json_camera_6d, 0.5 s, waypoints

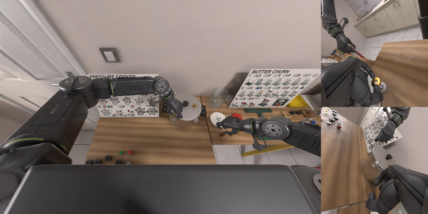R 314 119 541, 0 53 85, -76 -55 35, 8, tips 15 25 91, 14 54 92, 5 36 62, -8 33 55, -18 33 50. L 74 47 586, 0 54 84, -87 -42 26, 8, tips 14 -25 90, 16 -54 91, 5 -38 52, -9 -35 47, -19 -35 42. Base. Head 0 58. Camera 695, 0 -53 -85
{"right": {"position": [0.314, 0.119, 0.541], "rotation": [-0.646, 0.646, -0.406, -0.763, -0.545, 0.346], "gripper": 0.008, "thumb": [0.015, 0.025, 0.091], "index": [0.014, 0.054, 0.092], "middle": [0.005, 0.036, 0.062], "ring": [-0.008, 0.033, 0.055], "little": [-0.018, 0.033, 0.050]}, "left": {"position": [0.074, 0.047, 0.586], "rotation": [-0.497, 0.732, -0.466, -0.868, -0.420, 0.265], "gripper": 0.008, "thumb": [0.014, -0.025, 0.090], "index": [0.016, -0.054, 0.091], "middle": [0.005, -0.038, 0.052], "ring": [-0.009, -0.035, 0.047], "little": [-0.019, -0.035, 0.042]}, "base": [0.000, 0.000, 0.000], "head": [-0.001, 1.012]}

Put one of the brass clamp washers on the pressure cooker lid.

{"right": {"position": [0.314, 0.119, 0.540], "rotation": [-0.646, 0.647, -0.406, -0.763, -0.545, 0.347], "gripper": 0.008, "thumb": [0.015, 0.025, 0.091], "index": [0.014, 0.054, 0.092], "middle": [0.005, 0.036, 0.062], "ring": [-0.009, 0.033, 0.054], "little": [-0.018, 0.033, 0.049]}, "left": {"position": [0.079, 0.047, 0.596], "rotation": [-0.495, 0.738, -0.459, -0.869, -0.420, 0.263], "gripper": 0.000, "thumb": [0.015, -0.035, 0.085], "index": [0.016, -0.044, 0.086], "middle": [0.005, -0.038, 0.052], "ring": [-0.009, -0.036, 0.047], "little": [-0.018, -0.035, 0.042]}, "base": [0.000, 0.000, 0.000], "head": [-0.001, 1.012]}
